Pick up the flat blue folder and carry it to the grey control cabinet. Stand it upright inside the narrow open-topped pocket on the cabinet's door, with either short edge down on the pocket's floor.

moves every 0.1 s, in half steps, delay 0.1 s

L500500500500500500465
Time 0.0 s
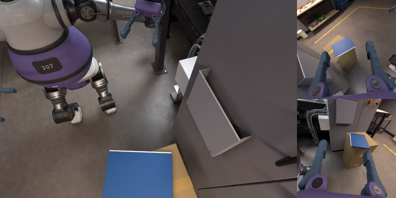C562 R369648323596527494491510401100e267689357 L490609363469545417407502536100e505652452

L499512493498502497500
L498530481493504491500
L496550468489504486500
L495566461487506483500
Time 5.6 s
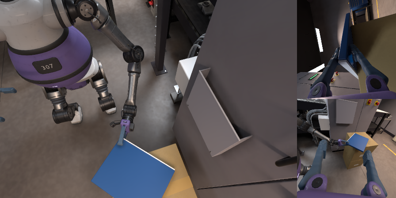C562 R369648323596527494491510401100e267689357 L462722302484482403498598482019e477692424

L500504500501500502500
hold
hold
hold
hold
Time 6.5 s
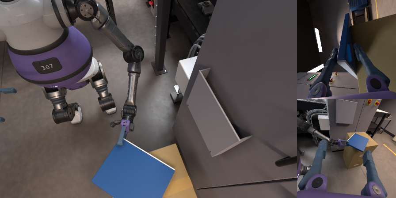C562 R369648323596527494491510401100e267689357 L462723302484483403497598483054e477692424

hold
hold
L492498496500496500500
L479498489500486500500
L466500478500478500500
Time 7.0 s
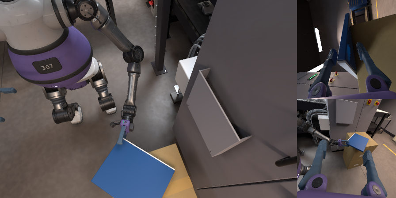C562 R369648323596527494491510401100e267689357 L461723301487482402498598483054e474694425

L458500469500472500500
L464500460500472500500
L475500451500476500500
L486500450500484500500
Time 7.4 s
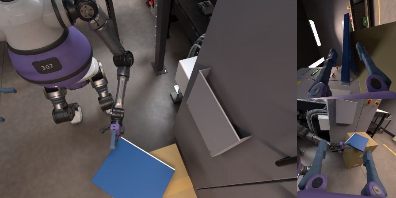C562 R369648323596527494491510401100e267689357 L453723293506482402501598482054e455703420

L495500458501492502500
L501498472501496502500
hold
hold
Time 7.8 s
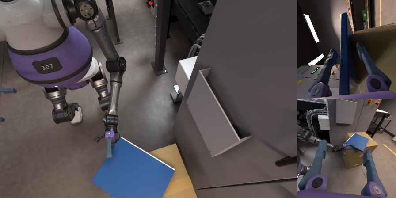C562 R369648323596527494491510401100e267689357 L452722285512482402502598482054e451702413

hold
L500500500500500500460
L499500498500500500460
L499500498500500500460
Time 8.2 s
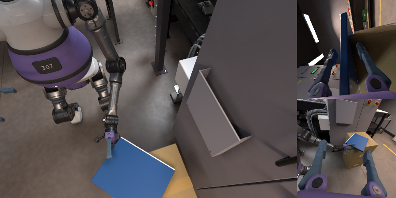C562 R369648323596527494491510401100e267689357 L452722285512482402502598483050e451703413

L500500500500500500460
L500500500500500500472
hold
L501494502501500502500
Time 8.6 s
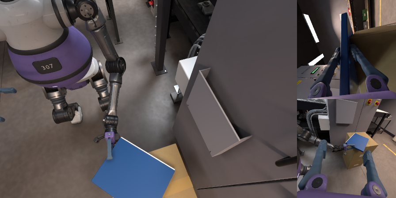C562 R369648323596527494491510401100e267689357 L452722285512482402502598483019e451703413

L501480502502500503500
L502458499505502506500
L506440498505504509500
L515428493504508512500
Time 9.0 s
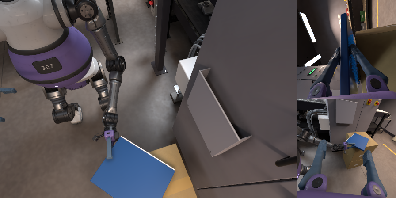C562 R369648323596527494491510401100e267689357 L453714285511487401496599487021e450704417

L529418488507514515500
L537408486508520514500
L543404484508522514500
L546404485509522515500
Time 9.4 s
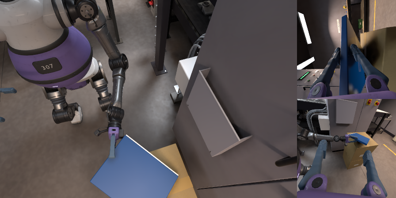C562 R369648323596527494491510401100e267689357 L460696282499495400483598495024e458701417

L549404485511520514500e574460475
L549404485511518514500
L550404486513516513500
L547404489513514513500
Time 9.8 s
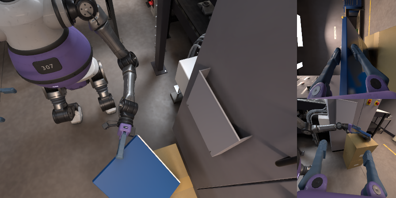C562 R369648323596527494491510401100e267689357 L472675279485504401471595509027e473691411

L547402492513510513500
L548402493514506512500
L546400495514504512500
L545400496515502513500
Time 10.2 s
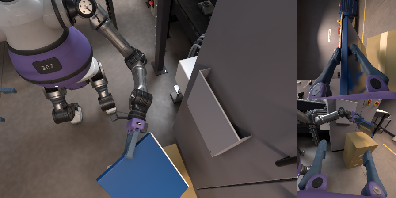C562 R369648323596527494491510401100e267689357 L482654277477515404461589523023e484678402

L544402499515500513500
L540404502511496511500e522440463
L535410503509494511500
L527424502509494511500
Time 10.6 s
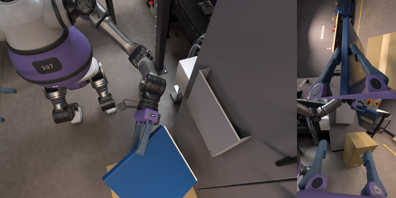C562 R369648323596527494491510401100e267689357 L491633277477524406451581533022e490664394

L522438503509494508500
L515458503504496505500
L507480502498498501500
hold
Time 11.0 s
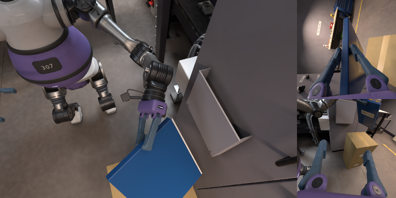C562 R369648323596527494491510401100e267689357 L494624277478528406446576535021e492657391

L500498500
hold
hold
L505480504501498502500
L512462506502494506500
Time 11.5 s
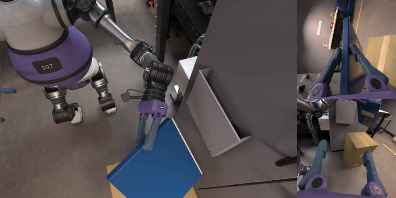C562 R369648323596527494491510401100e267689357 L495624277479528406446576535021e492656391

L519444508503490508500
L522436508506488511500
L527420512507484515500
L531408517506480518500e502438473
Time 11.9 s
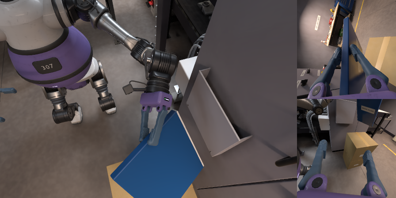C562 R369648323596527494491510401100e267689357 L499612279484532407436569535021e494646388

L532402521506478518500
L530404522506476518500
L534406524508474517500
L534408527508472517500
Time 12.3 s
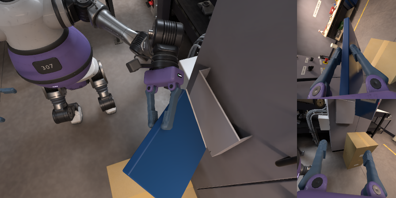C562 R369648323596527494491510401100e267689357 L507591283495537407421555527020e493629383

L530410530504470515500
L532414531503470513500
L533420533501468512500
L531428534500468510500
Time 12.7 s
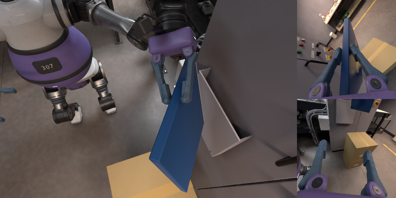C562 R369648323596527494491510401100e267689357 L514572290510543410410543510020e492612382

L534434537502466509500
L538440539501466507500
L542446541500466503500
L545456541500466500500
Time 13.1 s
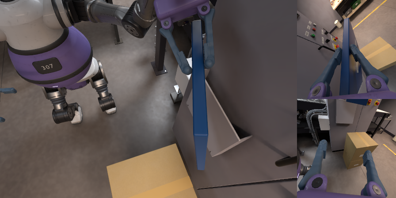C562 R369648323596527494491510401100e267689357 L522558298530546416408536487020e489599384

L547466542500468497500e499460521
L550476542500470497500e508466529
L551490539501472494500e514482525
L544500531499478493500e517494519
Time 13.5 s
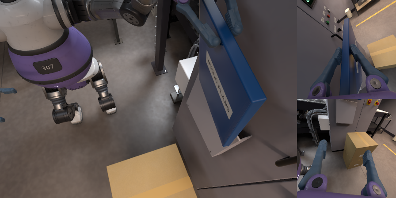C562 R369648323596527494491510401100e267689357 L533552307550546427414537465020e490593390

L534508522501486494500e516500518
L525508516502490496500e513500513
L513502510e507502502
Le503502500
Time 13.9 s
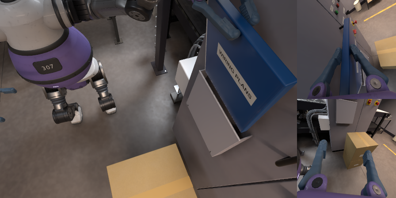C562 R369648323596527494491510401100e267689357 L541554312559545433420540456020e492594393

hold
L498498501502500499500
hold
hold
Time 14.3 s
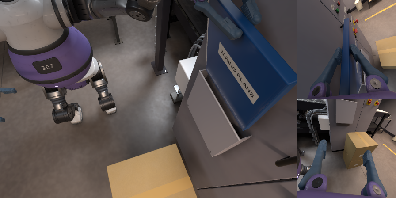C562 R369648323596527494491510401100e267689357 L541554312559546434419540457020e492594393

hold
hold
L506504505499500498500
L515514509497502500500
L515524509
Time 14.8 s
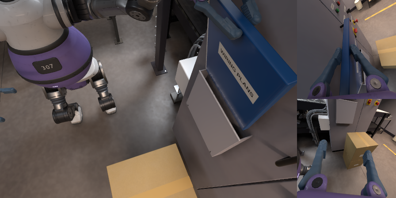C562 R369648323596527494491510401100e267689357 L542555312559545433419540457020e494596394

L509532505
L504536502
L505542504
L515554506499496498500
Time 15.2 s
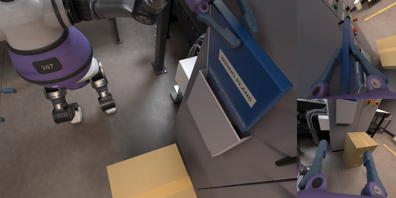C562 R369648323596527494491510401100e267689357 L544563313558545432419540457020e499604397

L526564510497490500500
L541568514496488505500
L556570520496486508500
L554578521496484505500
